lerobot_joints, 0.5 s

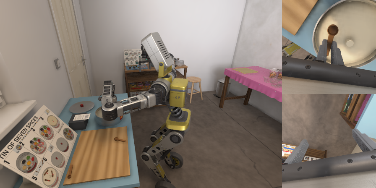R joints 141 72 -108 111 -64 113 -107, 330 -340 1077, 0 0 -100, 53 85 0, 110. L joints 87 56 -78 116 -88 99 119, 391 222 910, -1 0 -100, 86 -51 -1, 11. Torso joints 328. Base. Camera -204 1027 1508, 36 -83 -43, -92 -38 -4
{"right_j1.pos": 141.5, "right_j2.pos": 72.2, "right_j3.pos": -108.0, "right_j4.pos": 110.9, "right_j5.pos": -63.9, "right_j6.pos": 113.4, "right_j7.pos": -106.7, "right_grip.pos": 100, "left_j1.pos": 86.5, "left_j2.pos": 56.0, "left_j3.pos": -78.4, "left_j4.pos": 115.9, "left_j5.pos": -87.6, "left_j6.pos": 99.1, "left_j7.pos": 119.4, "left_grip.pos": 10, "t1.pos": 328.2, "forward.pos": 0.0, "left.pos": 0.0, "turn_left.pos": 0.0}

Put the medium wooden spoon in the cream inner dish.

{"right_j1.pos": 141.5, "right_j2.pos": 72.2, "right_j3.pos": -108.0, "right_j4.pos": 110.9, "right_j5.pos": -63.8, "right_j6.pos": 113.4, "right_j7.pos": -106.7, "right_grip.pos": 100, "left_j1.pos": 86.4, "left_j2.pos": 54.0, "left_j3.pos": -78.6, "left_j4.pos": 115.4, "left_j5.pos": -88.3, "left_j6.pos": 98.9, "left_j7.pos": 121.8, "left_grip.pos": 0, "t1.pos": 328.2, "forward.pos": 0.0, "left.pos": 0.0, "turn_left.pos": 0.0}
